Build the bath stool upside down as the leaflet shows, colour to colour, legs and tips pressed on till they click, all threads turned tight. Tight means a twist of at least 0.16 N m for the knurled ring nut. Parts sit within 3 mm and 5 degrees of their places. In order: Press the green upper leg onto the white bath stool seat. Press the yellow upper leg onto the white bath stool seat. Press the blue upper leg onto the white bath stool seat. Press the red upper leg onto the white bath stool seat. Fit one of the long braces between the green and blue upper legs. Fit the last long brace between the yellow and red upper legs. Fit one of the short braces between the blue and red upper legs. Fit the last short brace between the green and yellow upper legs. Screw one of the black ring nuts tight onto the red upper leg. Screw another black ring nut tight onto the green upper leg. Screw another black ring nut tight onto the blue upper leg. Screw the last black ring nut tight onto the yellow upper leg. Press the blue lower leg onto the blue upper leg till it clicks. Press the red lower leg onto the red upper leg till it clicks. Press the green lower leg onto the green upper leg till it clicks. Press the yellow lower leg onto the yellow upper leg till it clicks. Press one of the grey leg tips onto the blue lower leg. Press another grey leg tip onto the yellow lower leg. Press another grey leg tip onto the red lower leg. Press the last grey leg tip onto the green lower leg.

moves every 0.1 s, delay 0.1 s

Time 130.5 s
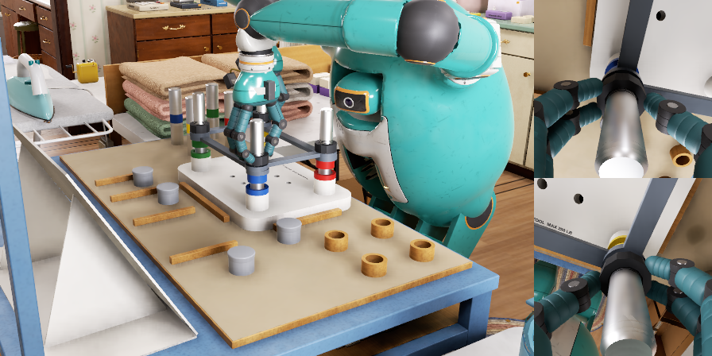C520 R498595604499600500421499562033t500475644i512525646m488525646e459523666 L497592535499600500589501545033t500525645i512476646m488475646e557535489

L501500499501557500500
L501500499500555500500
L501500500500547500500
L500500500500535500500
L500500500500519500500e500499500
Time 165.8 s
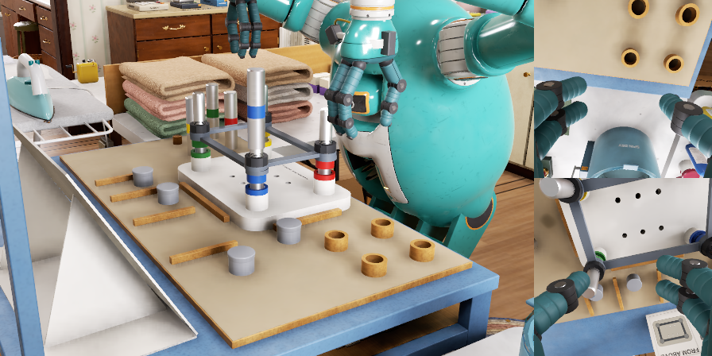C520 R487556583499600495544496410055t500463645i512535646m488536646e460521652 L537565485500600500581500558060t500539645i512462647m488462647e609528483

R490518562502465499500e499520562
R490518562502465499500e507516564
R490518561501465499500
R490517561501465499500
R490518559501466499500
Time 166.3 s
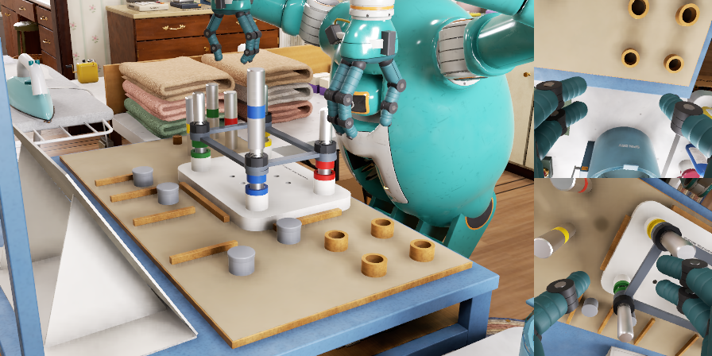C520 R481566617503600497590496456055t500463645i512535646m488536646e461532687 L537565485499600500581500558060t500539645i512462647m488462647e609528483

R492522549501471499500
R494527537501478499500
R497529521501487500500
R499528508500494500500
R499518501
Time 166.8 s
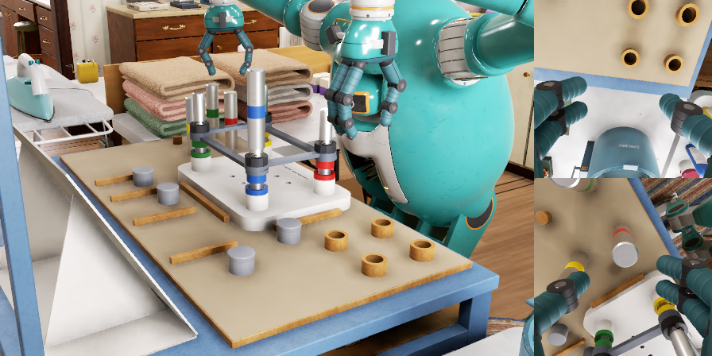C520 R477579640505600500600495501055t500463645i512535646m488536646e478532714 L537565485500600500581500558060t500539645i512462647m488462647e609528483

hold
hold
hold
R503511499
R505524499
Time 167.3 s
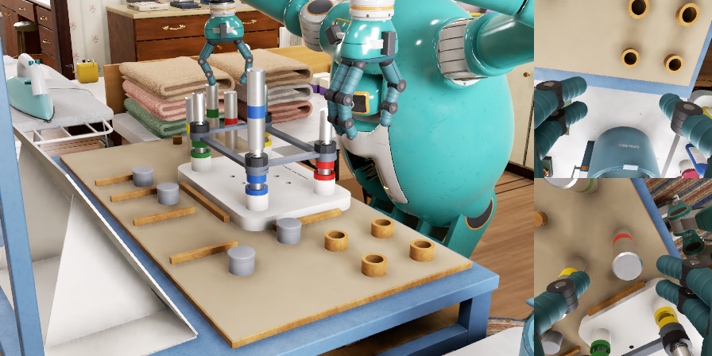C520 R477584641505600500600495502055t500463645i512535646m488536646e479533715 L537565485500600500581500558060t500539645i512462647m488462647e609528483

R503533499
R501536499
R501534499
R501528500
R501516500
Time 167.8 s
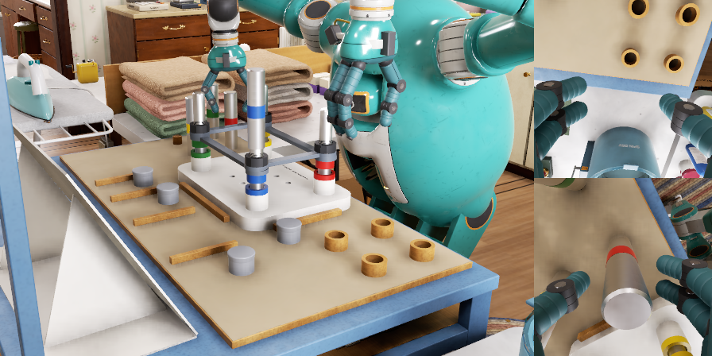C520 R478603640505600500600495502055t500463645i512535646m488536646e477538714 L537565485500600500581500558060t500539645i512462647m488462647e609528483

hold
R500500500
hold
Rt500504500i500496500m500496500
R499501501t500512500i500489500m500488500
R498502501t500512500i500489500
Rt500512500i500489500m500488500
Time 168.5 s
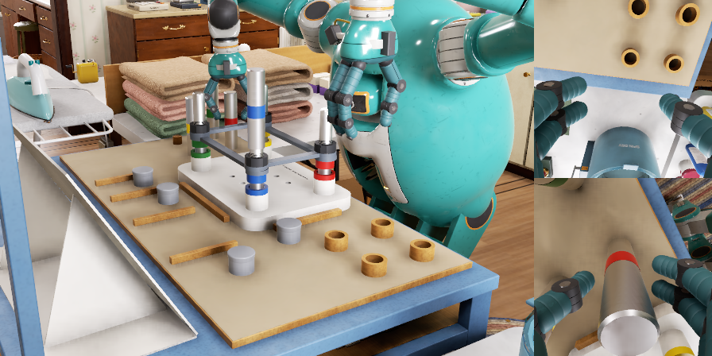C520 R478605640505600500600495502038t500472645i512527646m488527646e477538715 L537565485500600500581500558060t500539645i512462647m488462647e609528483

Rt500511500i500489500m500489500
Rt500509497i500494498m500493498
R500498500t500522490i500483494m500483494
R500486500t500534480i500474488m500473487
R500470500t500536478i500472487m500470486
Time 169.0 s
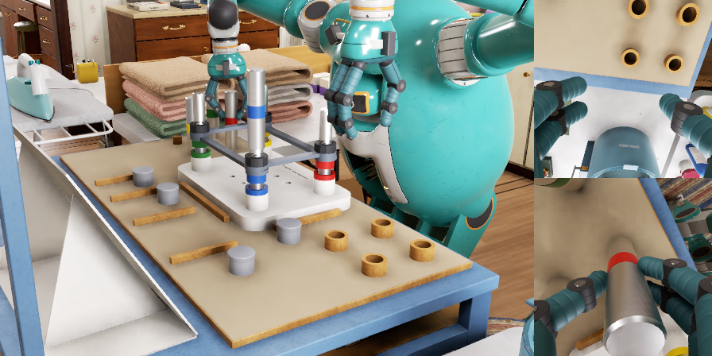C520 R477603641505600500600495502021t500482644i512519645m488520646e477537715 L537565485500600500581500558060t500539645i512462647m488462647e609528483

R500456500i500471487m500469486
R500447499e503487498
R502443494e494491491
R505445489e484496481
R509447482e474498469
